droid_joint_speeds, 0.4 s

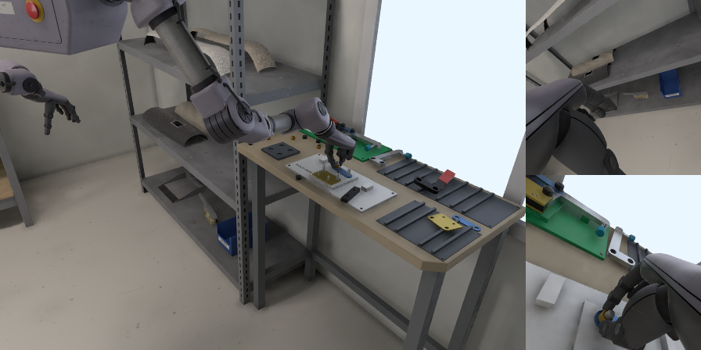R joints -2 31 76 1 -48 54, 437 -581 30, 2 -3 -100, 70 -71 4, 2, tips 16 34 124, 21 58 125, 5 45 63, -12 43 55, -28 40 51. L joints -59 14 139 -2 -44 16, 180 300 116, 0 0 -100, -100 0 0, 96, tips 15 12 123, 26 -105 124, 5 -106 125, -16 -106 122, -40 -102 103. Torso joints 629. Base. Camera -698 -819 628, 80 35 -49, 40 -92 0

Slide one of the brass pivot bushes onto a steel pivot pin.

[0.00, 0.00, 0.00, 0.00, 0.00, 0.00, 0.97, -0.011, -0.041, 0.013, 0.002, 0.040, 0.015, 0.000, 0.000, 0.000, 0.000, 0.000, 0.000, 0.000, 0.000, 0.000, 0.00, 0.00, 0.00, 0.00, 0.00, 0.00, 0.00, 0.000, 0.000, 0.000, 0.000, 0.000, 0.000, 0.000, 0.000, 0.000, 0.000, 0.000, 0.000, 0.000, 0.000, 0.000, 0.000, 0.000, 0.000, 0.000]
